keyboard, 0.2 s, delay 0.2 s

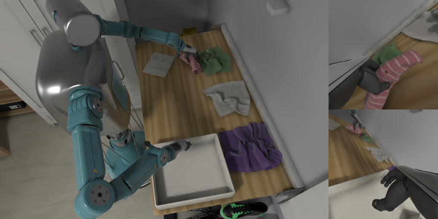R -36 978 395, -1 99 10, 82 -5 58, 50, tips 15 14 124, 21 79 125, 4 80 125. L 65 1075 1060, 2 100 -3, -96 1 -29, 10, tips 16 -37 123, 21 -61 125, 4 -64 124. Base. Camera 1915, -9 84 54, 99 11 0

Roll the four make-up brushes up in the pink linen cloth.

L> a1 r3 s4 i2 x10
